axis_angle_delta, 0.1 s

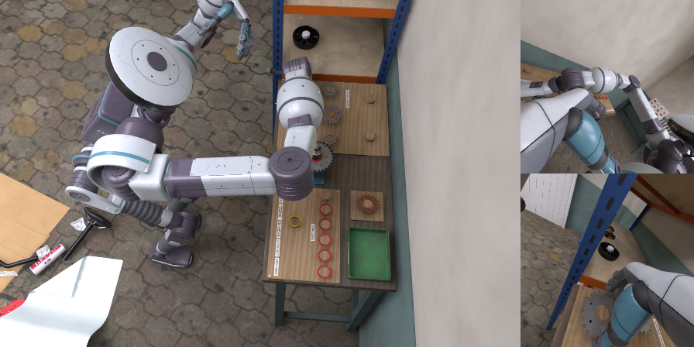R 549 369 843, 0 0 -100, 22 97 0, 90, tips 21 3 154, 33 113 154, 9 113 154. L 296 269 1150, -40 -86 -31, -91 35 20, 119, tips 21 14 152, 30 -130 154, 6 -130 154. Base. Camera 604 -827 2341, -9 47 -88, 99 14 -2

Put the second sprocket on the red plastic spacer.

right position: 0.0 0.0 -0.6; rotation: 0.68 -0.71 -0.18 0.2; thumb: 0.0 0.0 0.0; index: 0.0 0.0 0.0; middle: 0.0 0.0 0.0
left position: 0.0 0.0 0.1; thumb: 0.0 0.0 0.0; index: 0.0 0.0 0.0; middle: 0.0 0.0 0.0
base: 0.0 0.0 0.0
